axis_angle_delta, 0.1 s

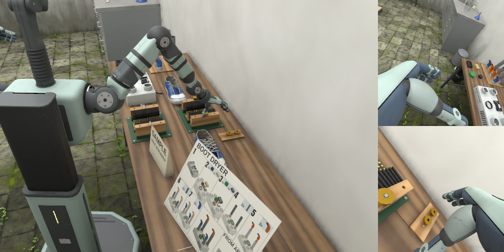R 325 -636 134, 2 -10 -99, 40 -91 10, 81, tips 13 -18 99, 17 94 102, 3 98 100, -11 98 98. L 478 312 450, 36 -84 -42, -77 -51 38, 81, tips 13 10 103, 18 -89 104, 3 -89 105, -11 -90 102. Base. Camera -941 -535 967, 81 1 -59, 2 -100 1

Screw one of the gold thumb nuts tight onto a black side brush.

right position: 0.3 -5.4 0.1; rotation: 0.13 0.09 0.99 18.7; thumb: 0.0 0.0 0.0; index: 0.0 0.3 -0.3; middle: 0.0 0.0 0.0; ring: 0.0 0.0 0.0
left position: 0.1 0.0 0.0; rotation: 0.29 0.94 0.19 0.1
base: 0.0 0.0 0.0
